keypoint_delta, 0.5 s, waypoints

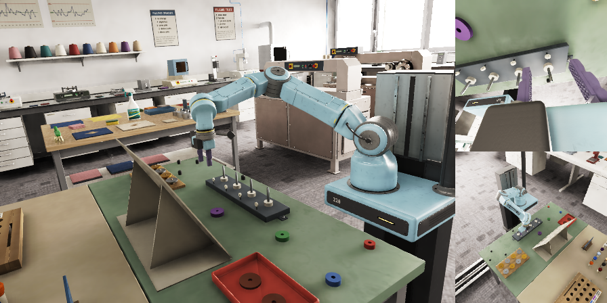R -96 357 1062, 1 100 1, -53 0 85, 55. Base. Camera 481, -2 29 96, 100 8 0

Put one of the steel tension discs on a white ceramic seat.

R490500490499500501499500501 B500500500
